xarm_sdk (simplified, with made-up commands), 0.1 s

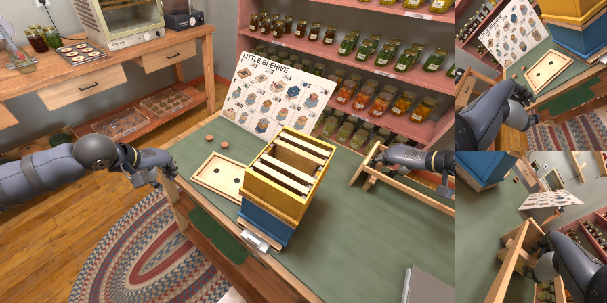R 506 -564 880, 31 -5 -95, 74 64 20, 14, tips 15 26 124, 16 67 125, 6 43 75, -10 40 66, -22 39 60. L 501 128 934, 0 0 -100, -71 71 0, 24, tips 15 -27 124, 21 -66 125, 4 -66 125, -12 -67 122, -28 -68 109. Base. Camera 130 -9 1421, 69 -8 -72, -12 -99 0
right.set_servo_cartesian([505.8, -563.6, 880.3, 167.9, 13.7, 128.2])
right.set_gripper_position(123)
right.move_thumb(15.2, 26.3, 124.2)
right.move_index(15.6, 67.0, 125.4)
right.move_middle(6.5, 43.4, 74.5)
right.move_ring(-9.9, 39.9, 65.9)
right.move_little(-21.6, 39.1, 59.8)
left.set_servo_cartesian([500.7, 127.9, 934.2, -179.9, 0.1, -134.9])
left.set_gripper_position(209)
left.move_thumb(14.7, -27.3, 124.4)
left.move_index(21.2, -65.9, 125.1)
left.move_middle(3.6, -65.9, 125.0)
left.move_ring(-12.4, -66.9, 121.7)
left.move_little(-28.0, -68.3, 109.2)
base.move(0.0, 0.0, 0.0)

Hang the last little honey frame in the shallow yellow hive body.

right.set_servo_cartesian([503.0, -565.2, 880.6, 171.8, 14.1, 129.6])
right.set_gripper_position(125)
right.move_thumb(15.3, 26.0, 124.9)
right.move_index(15.5, 67.2, 125.4)
right.move_middle(5.7, 43.9, 74.2)
right.move_ring(-9.9, 39.9, 66.1)
right.move_little(-21.4, 39.1, 59.9)
left.set_servo_cartesian([500.7, 127.9, 934.2, -179.9, 0.0, -134.9])
left.set_gripper_position(206)
left.move_thumb(14.7, -27.6, 124.4)
left.move_ring(-12.4, -66.6, 121.7)
left.move_little(-27.9, -67.8, 109.2)
